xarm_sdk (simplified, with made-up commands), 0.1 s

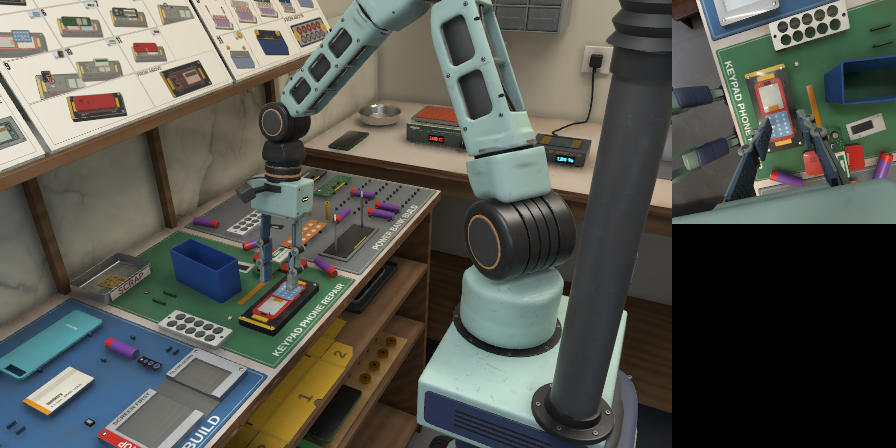R 446 -24 54, 0 21 -98, 100 0 0, 46. Base. Camera -88 671 623, 45 -76 -47, -87 -49 -4
arm.set_servo_cartesian([445.5, -24.1, 54.4, 179.8, -12.1, 90.2])
arm.set_gripper_position(282)
base.move(0.0, 0.0, 0.0)

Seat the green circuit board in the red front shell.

arm.set_servo_cartesian([480.5, -47.8, 57.4, 179.9, -6.1, 90.2])
arm.set_gripper_position(300)
base.move(0.0, 0.1, 0.0)
